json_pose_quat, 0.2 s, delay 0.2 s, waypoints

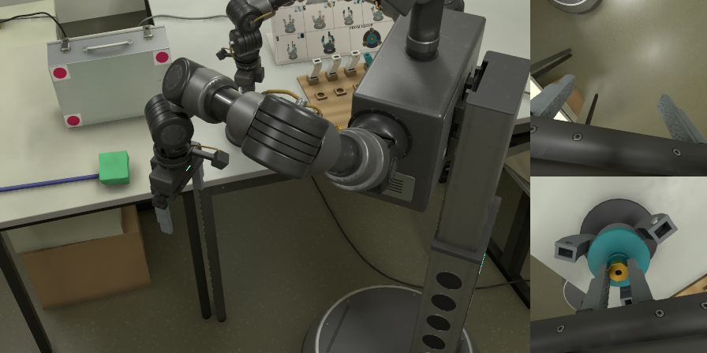R 580 -255 129, -1 1 -100, 15 -99 -1, 24. L 359 455 484, 0 0 -100, 0 100 0, 110. Base. Camera -198 1213 1494, 31 -63 -71, -91 -42 -3
{"right": {"position": [0.580, -0.255, 0.129], "rotation": [0.003, -0.997, -0.075, 0.004], "gripper": 0.024}, "left": {"position": [0.359, 0.455, 0.484], "rotation": [0.000, 0.000, -1.000, 0.000], "gripper": 0.110}, "base": [0.000, 0.000, 0.000]}

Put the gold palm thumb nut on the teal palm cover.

{"right": {"rotation": [-0.001, -0.925, 0.380, 0.005], "gripper": 0.000}, "left": {"position": [0.359, 0.455, 0.483]}, "base": [0.000, 0.000, 0.001]}
